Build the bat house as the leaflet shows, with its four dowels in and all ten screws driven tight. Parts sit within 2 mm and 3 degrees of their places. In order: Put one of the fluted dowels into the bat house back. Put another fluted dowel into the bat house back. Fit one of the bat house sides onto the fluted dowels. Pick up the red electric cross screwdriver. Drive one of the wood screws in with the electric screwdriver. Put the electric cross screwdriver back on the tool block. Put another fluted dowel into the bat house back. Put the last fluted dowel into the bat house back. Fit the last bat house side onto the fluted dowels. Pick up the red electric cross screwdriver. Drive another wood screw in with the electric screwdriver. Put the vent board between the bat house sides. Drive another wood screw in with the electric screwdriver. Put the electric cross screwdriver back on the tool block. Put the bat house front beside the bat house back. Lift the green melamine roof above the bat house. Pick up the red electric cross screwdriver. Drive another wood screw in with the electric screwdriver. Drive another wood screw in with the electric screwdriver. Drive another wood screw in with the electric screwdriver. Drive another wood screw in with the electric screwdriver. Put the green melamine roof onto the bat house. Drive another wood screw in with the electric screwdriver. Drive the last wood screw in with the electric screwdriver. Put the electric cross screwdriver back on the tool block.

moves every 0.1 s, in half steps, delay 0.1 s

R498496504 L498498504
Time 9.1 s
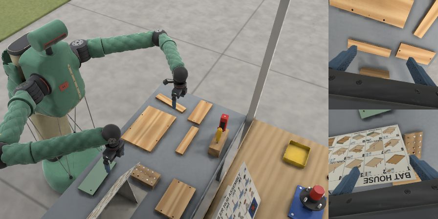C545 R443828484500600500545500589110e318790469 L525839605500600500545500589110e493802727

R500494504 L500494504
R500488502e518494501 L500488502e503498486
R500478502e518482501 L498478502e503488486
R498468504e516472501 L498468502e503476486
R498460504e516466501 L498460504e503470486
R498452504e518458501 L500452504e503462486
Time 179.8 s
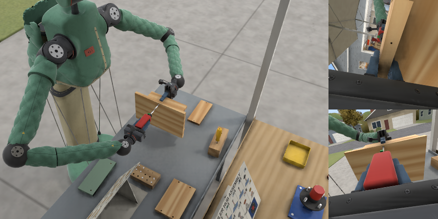C545 R477832560549500587587499451042e336793472 L498833597451500413499600501017e507825771

hold
R508492527
hold
R510494527
R510494527
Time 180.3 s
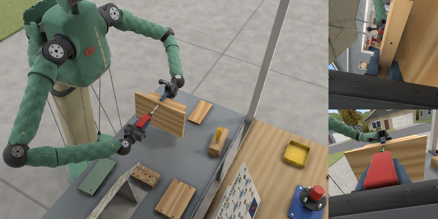C545 R477832561549500587587499451042e336793472 L498832597451500413499600501017e507826771

hold
R508494527
R508494529
hold
R510492527
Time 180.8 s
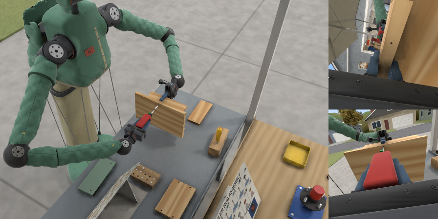C545 R477832561549500587587499451042e336794473 L498833598451500413499600501018e507825771

R510494527
hold
hold
R510494529
hold
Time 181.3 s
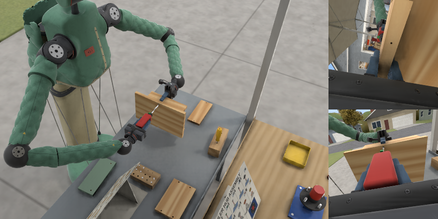C545 R477832561549500587587499451042e337794473 L498833598451500413499600501018e507825771

hold
hold
hold
R510492529
hold
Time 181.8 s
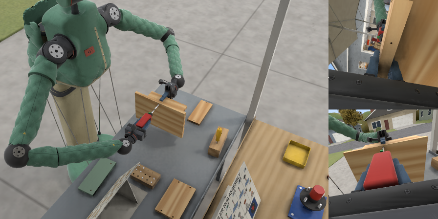C545 R478832562549500587587499451042e337794473 L498833598451500413499600501018e507825771

hold
R508494527
hold
hold
hold
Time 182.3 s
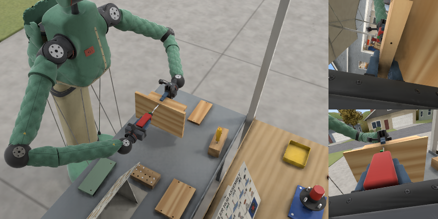C545 R478832562549500587587499451042e337794473 L498833598451500413499600501018e507825771

R510494527
hold
R510494529
hold
hold
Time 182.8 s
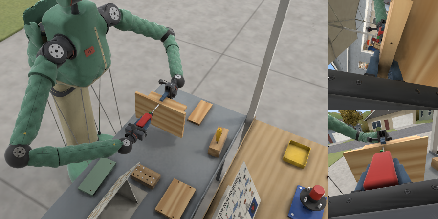C545 R478832563549500587587498451042e338794473 L498833598451500413499600501018e507825771

hold
hold
R510494529
hold
hold
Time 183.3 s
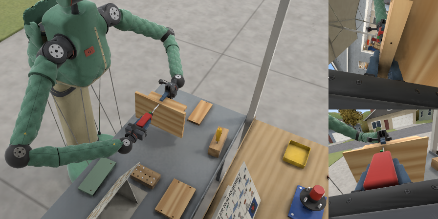C545 R478832563549500587587498451042e338795473 L498833598451500413498600501018e507825771

hold
R501494514
R492494496
R482494469500500506500
R479494447491500510500 L490492491
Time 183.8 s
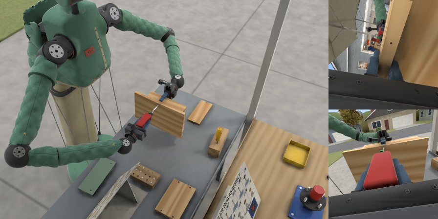C545 R477832561549500587587499451042e335793473 L497832596451500413499600501018e507826769

R501498444471500518500e499452486 L492492506494508494500
R529498458454500525500e531456484 L491492519495514488500
R546496467448500531500e553462483 L492494528493518482500
R550496469446502531500e561466484 L494494534491520477500
R548494467446502531500e571476488 L490492535491524477500
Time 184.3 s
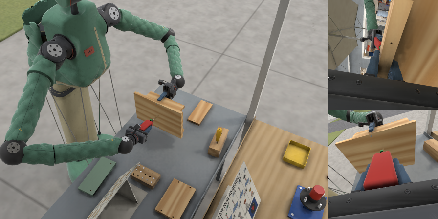C545 R480832550546532583587501451042e338783469 L495832598444503417508600498018e508825769

R546494463444502533500e585482491 L488492535491526475500
R544494459444502533500e603470492 L486494535490526473500
R547492457440500535500 L486494537488526471500
R547490455440500535500 L488492537490526473500
R549488455438500536500 L488494539490528473500
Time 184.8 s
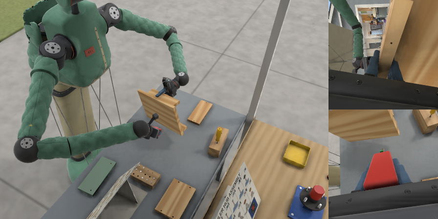C545 R493832540531578555587501450042e358774467 L492832607428513432529595487018e511821769

R545486457440502535500 L490494539490528471500
R540484460444502533500e637452520 L490494539490528471500
R530486468454500527500e613458521 L490494539490528471500e521478487
R519488477469500520500 L488494537488528471500
R509490486481500511500 L488494537488528469500
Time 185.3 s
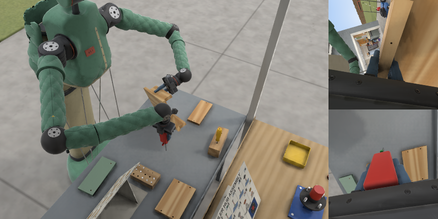C545 R505830528506599509586500449042e387762470 L490832616418528451545585472018e515815769

L488494535490528471500
L488494531490528471500
L490496527488528471500
L491496521488528469500
R498496500500500502500 L491496516490528469500
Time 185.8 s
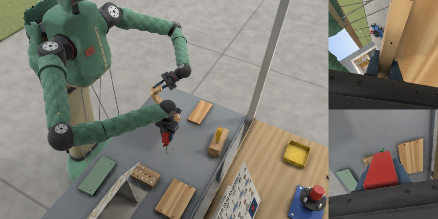C545 R506829527501600501586500449042e392760471 L487833625416546470555569453018e518811768

L491494510488528471500
L492494504488528471500
L490494495488528471500
L491494489488526471500e525494451
L489494483486528471500e525496445
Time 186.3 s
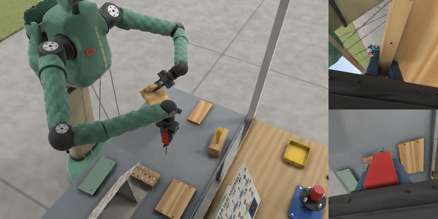C545 R507829527500600501586501449042e393760471 L486833628425565487556551435018e523809761

L489492477486528471500e526498439
L489494475488528471500
L492494473488528471500
L492492473486526473500
L490490473486526473500
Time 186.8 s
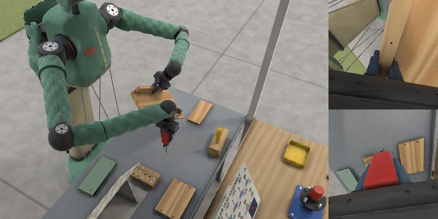C545 R507829526500600501586500449042e393760471 L484834622442581500547533418018e530807746

L490492473486528471500
L490492471486528471500
L492490471486528471500
L492490471486528471500
L492492471486528473500
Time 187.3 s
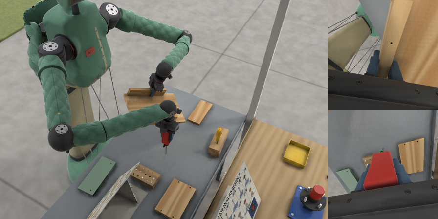C545 R506829526500600501586500449042e393760471 L482833615465593505531517406018e535806731

L492494471486528473500
L492502473486528473500
L492514471486528473500
L491536475487524477500
L493562482489518483500
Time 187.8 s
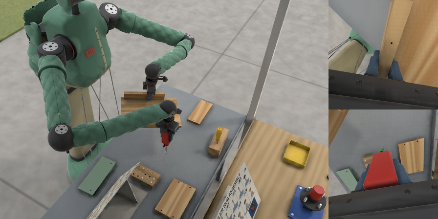C545 R506829526500600501586500449042e393760471 L480835607491599504508505400018e538804716

L497584490491512489500
L498596496
L498598502
L498600504
L498598504
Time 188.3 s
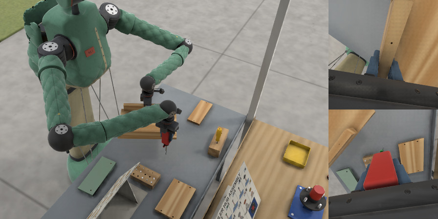C545 R506829526500600501586500449042e393760471 L479858604500600502498502400018e534812715

L498600502
L498596502
L500588502
L498572502
L498548504
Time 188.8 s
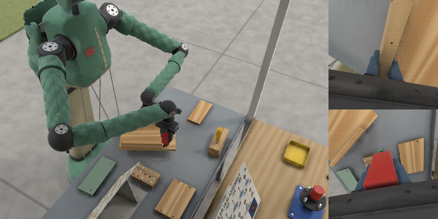C545 R506829526500600501586500449042e393760471 L479884604500600503498503400018e528823718

L498524504
L500504502
hold
L500492500492500500500
hold
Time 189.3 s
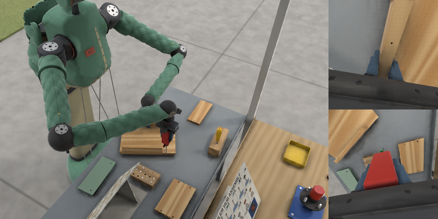C545 R506829526500600501586500449042e393760471 L479892604500600502498502400018e526826719

L498492502492500502500
hold
hold
hold
L500496500
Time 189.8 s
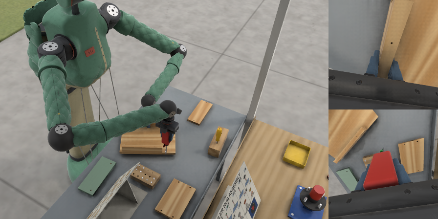C545 R506829526500600501586500449042e393760471 L479892604500600501498501400018e526826720

L500500502
L502502504
L502502504492500500500
L502502504
L500504504
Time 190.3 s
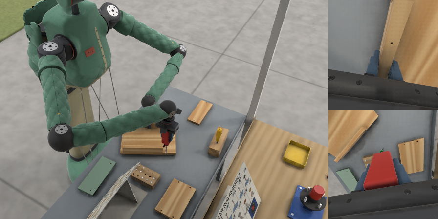C545 R506829526500600501586500449042e393760471 L480894605500600500498500400018e526826721

L502504504
L502504504
L502502504
L502504504
L502504504
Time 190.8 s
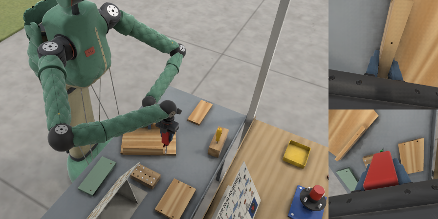C545 R506829526500600501586500449042e393760471 L480897605499600499498499400018e525827722

L504506506
L500492502496500500500
hold
hold
hold
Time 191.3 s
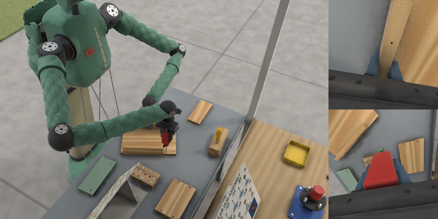C545 R506830526500600501586501449042e393760471 L481897605499600499498499400018e525827723

hold
hold
hold
hold
L500498500502500498540
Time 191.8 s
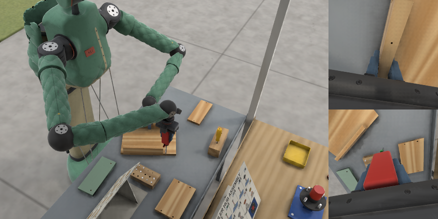C545 R506829526500600501586500449042e393760471 L481897605499600499498499400018e525827723

L500498500502500498540
L498498502500500500540
L498498504500500500540
L500498504500500500540
L500498502500500498540
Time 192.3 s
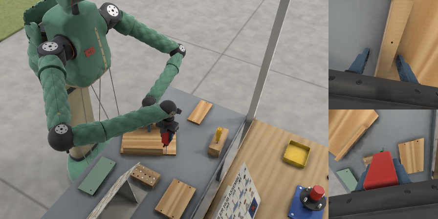C545 R506829526500600501586500449042e393760471 L480897605500600500498500400070e525827722

L500498502500500500530
L498498502500500500500
L498494502
L498480502
L500460502
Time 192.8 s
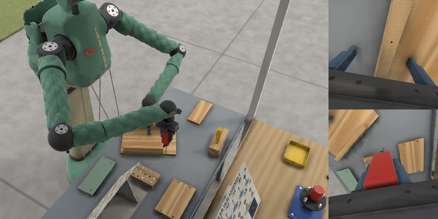C545 R506829526500600501586500449042e393760471 L480897605500600501498501400110e525827722

L500434504
L500414504
L500400502
L510398507500496500500
L545422527500484500500
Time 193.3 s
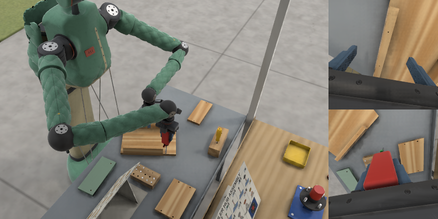C545 R506829526500600501586500449042e393760471 L481877605500600500498500400110e529821721

L585452547502472500500
L613482563502464500500
L620502565500460500500
L626512567500458500500
L623512563500460500500
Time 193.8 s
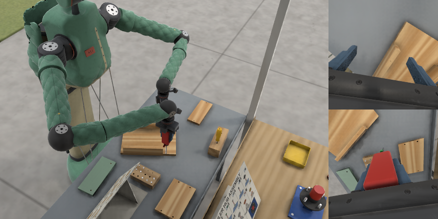C545 R506829527500600501586500449042e393760471 L508870620500600501529501404110e530810743

L625512563500458500500
L623512563500458500500
L624512565500458498500
L623510563500460498500e494476540
L623510563500460498500e496478530
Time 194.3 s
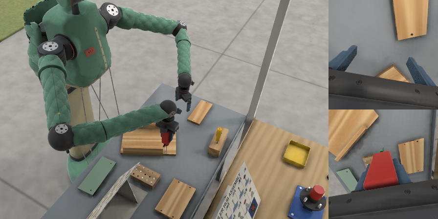C545 R506829527500600501586500449042e393760471 L537874635499600501560501420110e527804758

L623510563500460498500e497482522
L621512563500460500500
L611516557500464500500
L586530545502470498500
L554544529502480498500
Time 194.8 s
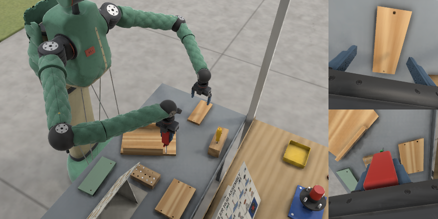C545 R507829527500600501586500449042e393760471 L568878651499600501583502445110e525799767

L523542513
L506528504500498498500
L498512500
hold
hold
